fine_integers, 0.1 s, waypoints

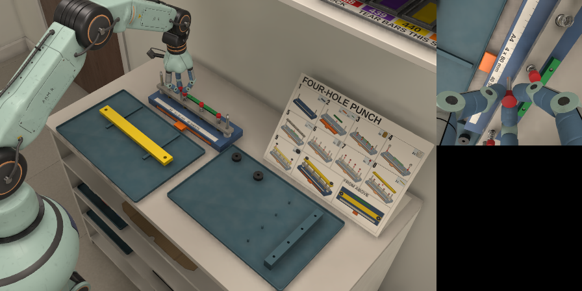R 627 109 144, 0 -1 -100, 100 -5 0, 10, tips 0 -13 146, 11 6 146, -12 7 146. Base. Camera -128 -815 1125, 49 48 -73, 70 -71 0
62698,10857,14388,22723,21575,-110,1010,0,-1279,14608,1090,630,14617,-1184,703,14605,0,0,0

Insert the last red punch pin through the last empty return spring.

64847,18471,16104,22711,21610,-81,0,0,-63,13963,-401,-92,13716,309,-141,13729,17,-1,0
